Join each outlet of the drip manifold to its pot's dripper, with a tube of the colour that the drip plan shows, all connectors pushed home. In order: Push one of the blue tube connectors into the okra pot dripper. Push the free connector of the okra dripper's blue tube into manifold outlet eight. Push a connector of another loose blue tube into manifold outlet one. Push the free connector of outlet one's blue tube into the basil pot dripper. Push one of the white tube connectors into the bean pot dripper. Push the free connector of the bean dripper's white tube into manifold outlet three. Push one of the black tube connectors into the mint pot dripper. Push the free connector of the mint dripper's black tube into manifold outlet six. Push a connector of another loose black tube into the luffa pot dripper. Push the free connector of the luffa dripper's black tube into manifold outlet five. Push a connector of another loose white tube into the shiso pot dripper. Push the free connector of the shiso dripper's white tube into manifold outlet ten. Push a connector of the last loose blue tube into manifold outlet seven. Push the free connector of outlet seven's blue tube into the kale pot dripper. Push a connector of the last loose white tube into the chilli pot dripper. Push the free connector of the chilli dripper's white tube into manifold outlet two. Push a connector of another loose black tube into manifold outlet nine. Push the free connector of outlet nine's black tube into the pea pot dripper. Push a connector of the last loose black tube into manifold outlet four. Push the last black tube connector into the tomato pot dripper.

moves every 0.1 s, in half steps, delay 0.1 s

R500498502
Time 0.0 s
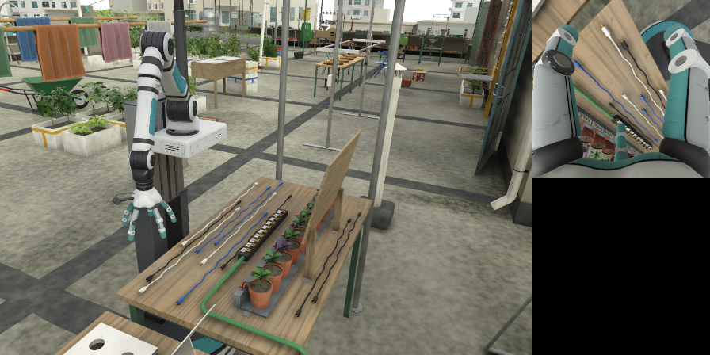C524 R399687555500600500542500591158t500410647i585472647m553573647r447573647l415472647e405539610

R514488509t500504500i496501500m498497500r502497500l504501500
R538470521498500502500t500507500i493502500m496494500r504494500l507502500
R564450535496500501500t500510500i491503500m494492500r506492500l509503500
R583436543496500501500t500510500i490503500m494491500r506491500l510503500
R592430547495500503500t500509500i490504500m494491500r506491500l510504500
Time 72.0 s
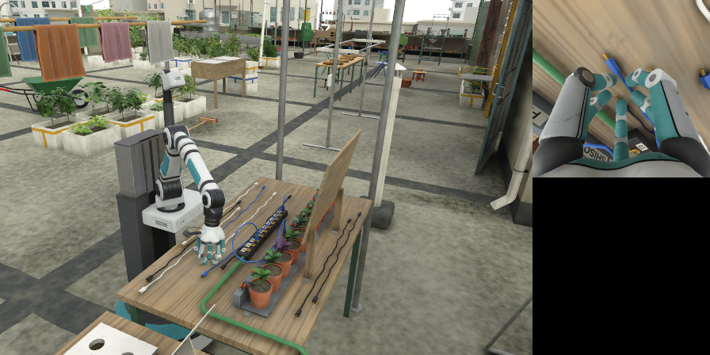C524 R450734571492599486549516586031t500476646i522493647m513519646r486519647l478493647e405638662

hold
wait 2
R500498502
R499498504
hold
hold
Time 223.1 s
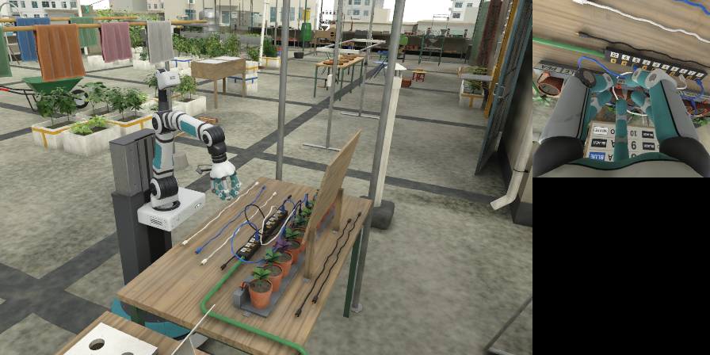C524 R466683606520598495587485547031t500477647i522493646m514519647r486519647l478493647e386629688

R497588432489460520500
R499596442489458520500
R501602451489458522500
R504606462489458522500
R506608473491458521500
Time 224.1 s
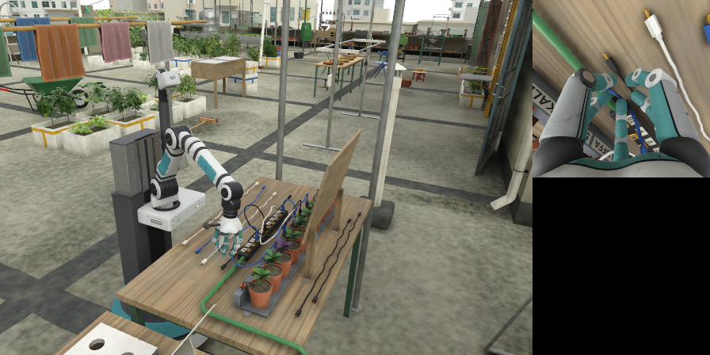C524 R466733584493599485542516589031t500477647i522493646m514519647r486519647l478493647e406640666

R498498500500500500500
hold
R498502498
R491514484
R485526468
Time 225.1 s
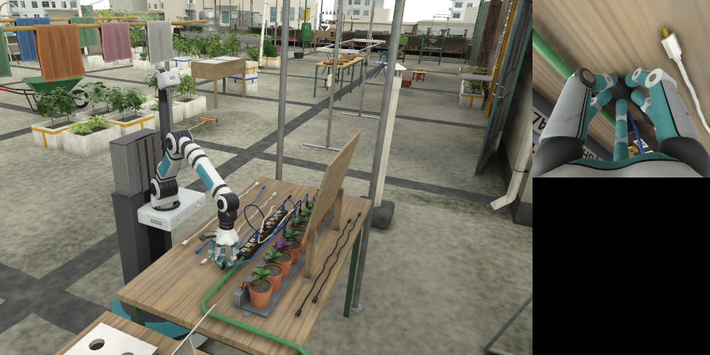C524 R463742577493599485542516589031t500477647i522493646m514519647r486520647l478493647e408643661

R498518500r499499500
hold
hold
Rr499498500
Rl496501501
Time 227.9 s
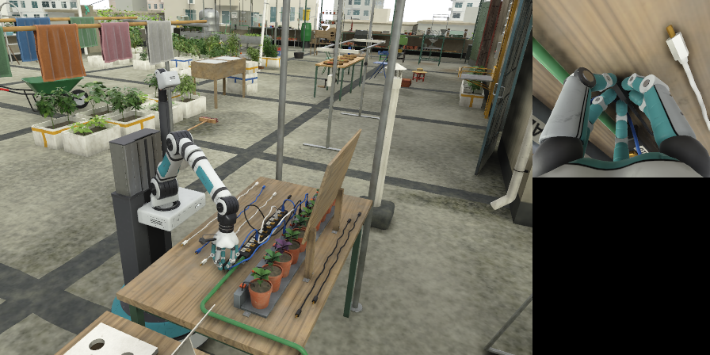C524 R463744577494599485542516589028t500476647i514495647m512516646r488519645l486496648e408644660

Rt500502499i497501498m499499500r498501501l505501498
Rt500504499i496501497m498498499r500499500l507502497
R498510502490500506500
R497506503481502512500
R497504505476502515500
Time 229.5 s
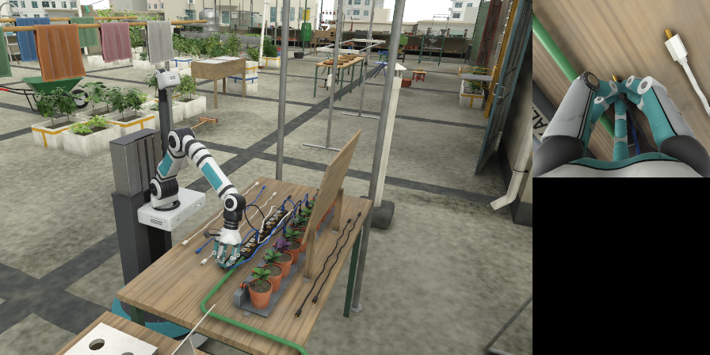C524 R463743577484593466539537584009t500492638i510496645m512508643r490512641l490496646e410642665

R496480501t500521484
R498456502t500519484m472472459r524469464
R498440502
R498456502r524469463
hold
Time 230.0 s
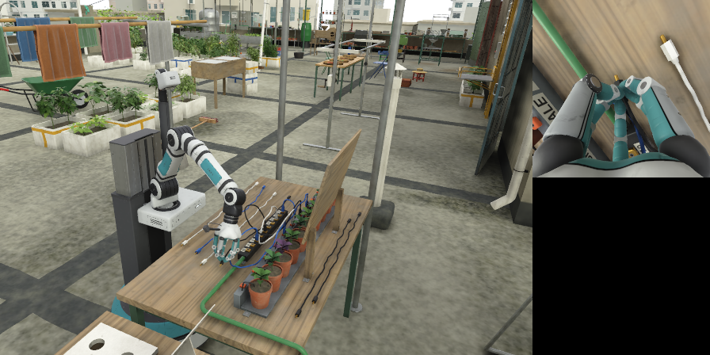C524 R463734577484593467540537584006t500494638i509496645m512505642r490511641l490497645e407640667

R500498500
hold
hold
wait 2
R499500504
hold
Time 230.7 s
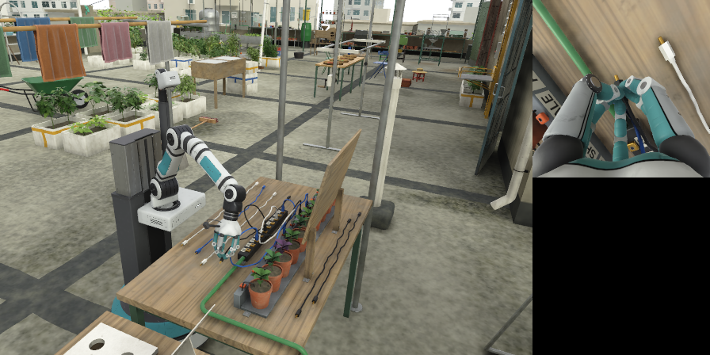C524 R463733577484593467540537584006t500494638i509496645m512505642r490511641l490497645e407640667

hold
R498498500
hold
R500484500501504496500
R502460502500510492500
R505438503502520484500
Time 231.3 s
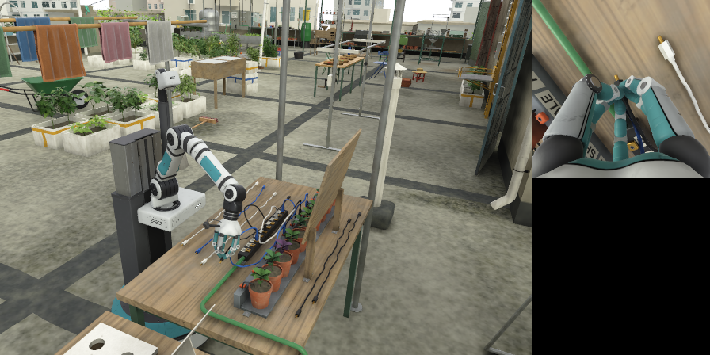C524 R463733577484593468541536584006t500494638i509496645m512505642r490511641l490497645e407640667

R511426507506534473500
R515424507507542467500
R518422510507546467500
R526426514508546465500
R531428517508544465500
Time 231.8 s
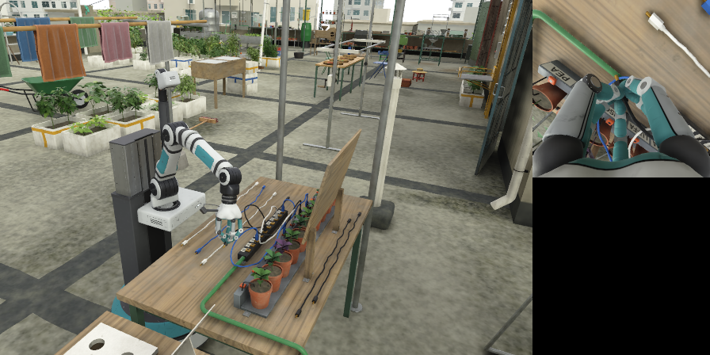C524 R467714579498597475572519567006t500494638i509496645m512505642r490511641l490497645e402637671

R536432520508544465500
R542438522508544465500
R550446525506544464500
R555454529507544467500
R559462531507544467500
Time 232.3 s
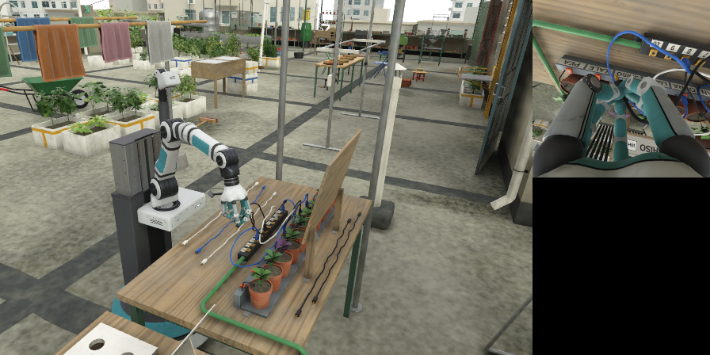C524 R479697585520595477594488531006t500494638i509496645m512505642r490511641l490497645e399634675

R563474530508546465500
R566484533506546464500
R568496534506544464500
R569512532506544464500
R566528527508544465500
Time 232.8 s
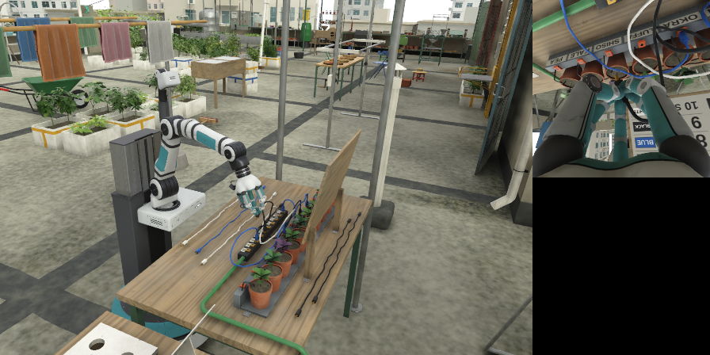C524 R500691594540586469588454485006t500494638i509496645m512505642r490511641l490497645e398633681

R557544521508542465500
R545562510507540467500
R532572503505530477500
R517576498503514488500
R507568497
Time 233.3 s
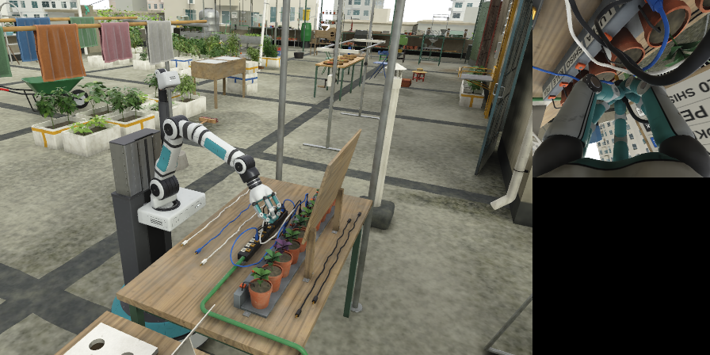C524 R513704598549577459564437457006t500494638i509496645m512505642r490511641l490497645e402634681

R501558496
R500540498
hold
R498502500
hold
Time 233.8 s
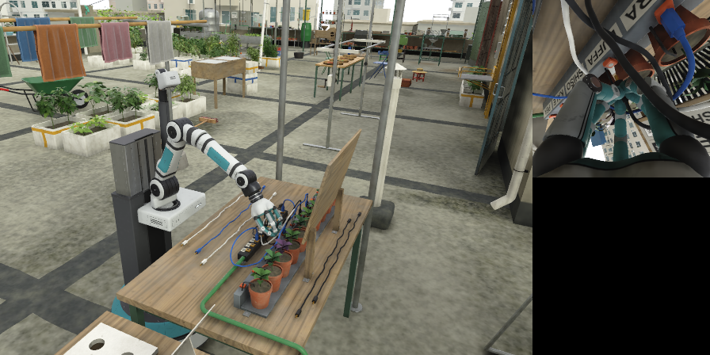C524 R514718597550576459563436456006t500494638i509496645m512505642r490511641l490497645e405635679

hold
hold
R498510502
R498520502
R498522500
R498516500
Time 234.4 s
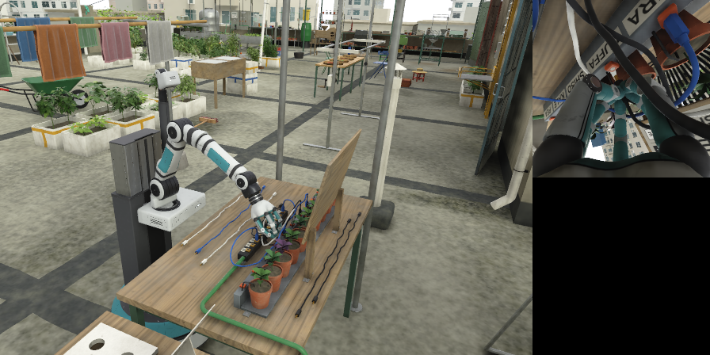C524 R514720597550576459563436456006t500494638i509496645m512505642r490511641l490497645e406636678

R498514500
R498514500
R500516500
R502520498500500502500l544514448
hold
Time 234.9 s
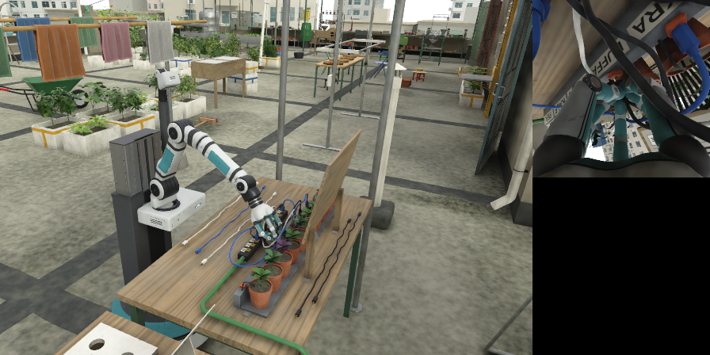C524 R514724597550576459562435456006t500495637i509496645m512505642r490511641l490497645e407636678

hold
R500512498
hold
hold
R502520498
R503528497
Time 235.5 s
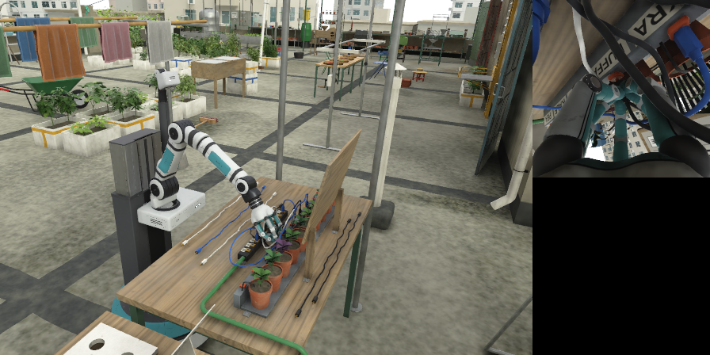C524 R514724597549576458563435457006t500495637i509496645m512505642r490512641l490497645e408637677

R505534495
R505542495
R508550493
R510556492l545512448
hold
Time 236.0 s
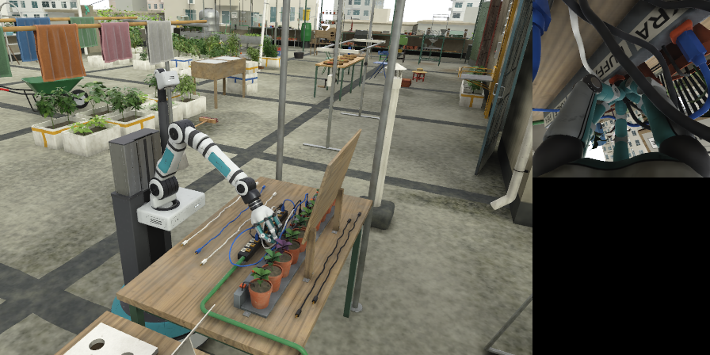C524 R514726597550575458562435457006t500496637i510496645m512505642r490513641l490498645e409637677

hold
R507534495
R502520498t500517486i457515451m472472460r524468464l544512449
R500514500t500509493i467512467m477479473r519475476l535509466
R500510500t500492504i492504491m491497494r506493496l509502491
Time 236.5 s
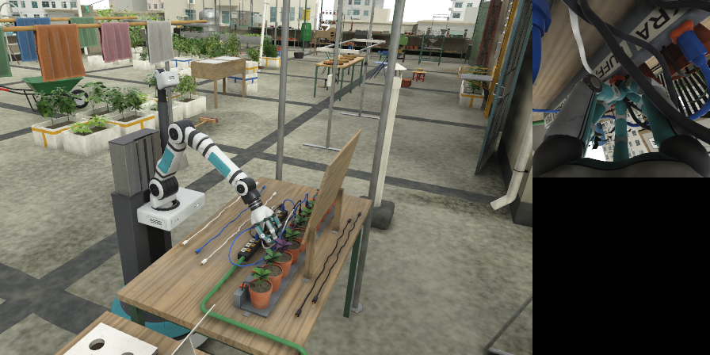C524 R514726597550576458562435457006t500495637i510496645m512505642r490512641l490498645e408637677

R500508500t500480509i513497501m503514504r495508504l487495501
R498504502t500479509i516496502m505517505r494510505l483494501
R492492507m505519506r493511506l481494503
R488474510i511498503m503515504r494509505l490496502
R478458518i505499501m501505501r495508504l497499501
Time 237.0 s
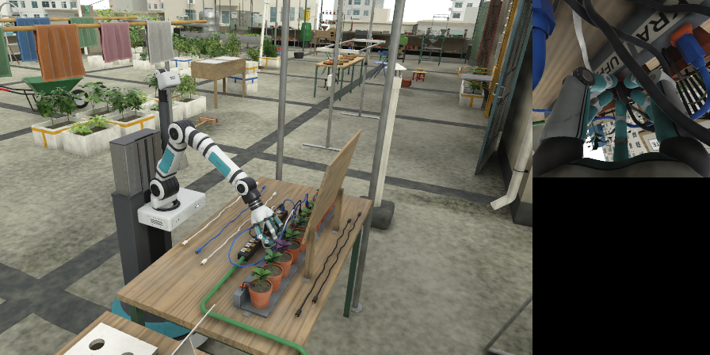C524 R514725598549577459563436456035t500474646i524492646m516521647r485520646l475492646e406636679

R468448526i501500500m499499500r496506502l501500500
R460440532r501499499
R455434535r502497498
R455432535r503496498
R460440532
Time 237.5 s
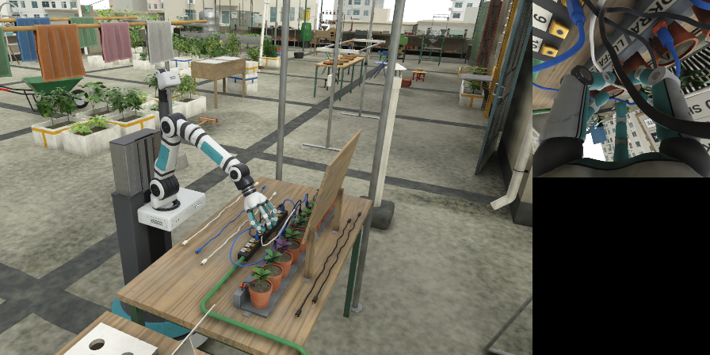C524 R505712605549576458563436456040t500473647i526492647m516522647r483524648l474492647e395631686

R475464519
hold
hold
hold
hold
